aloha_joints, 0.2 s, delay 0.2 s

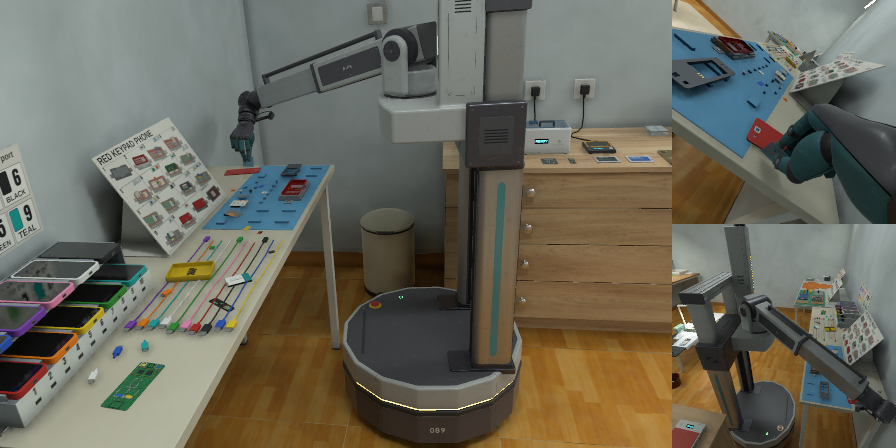R joints 37 74 286 41 -101 -124, 635 -291 817, 2 20 -98, 8 98 20, 0, tips 15 42 122, 23 56 121, 6 53 123, -8 29 69, -17 31 61. Torso joints 708. Base. Camera 128 1662 1405, 9 -91 -40, -99 -7 -7
[0.644, 1.283, 0.286, 0.708, -1.766, -2.172, 0.00, 0.015, 0.042, 0.122, 0.023, 0.056, 0.121, 0.006, 0.053, 0.123, -0.008, 0.029, 0.069, -0.017, 0.031, 0.061, 0.708, 0.000, 0.000, 0.000]

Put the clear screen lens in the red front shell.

[0.630, 1.305, 0.276, 0.717, -1.773, -2.147, 0.00, 0.016, 0.047, 0.120, 0.023, 0.054, 0.121, 0.006, 0.050, 0.121, -0.008, 0.029, 0.068, -0.017, 0.031, 0.062, 0.708, 0.000, 0.000, 0.000]
